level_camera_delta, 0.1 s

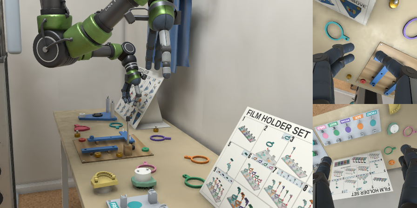R 9 89 803, -1 100 0, -21 -1 98, 126, tips 0 -75 146, 12 74 147, -12 74 147. L -109 336 1560, -6 100 5, 64 8 -77, 40, tips 0 29 145, 12 -28 146, -12 -27 146. Base. Camera 481, 1 22 98, 100 -3 0

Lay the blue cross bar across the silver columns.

R500500500t500500500i500500500m500500500 L508501435499507499500t500499500i500500500m500501500 B500500500
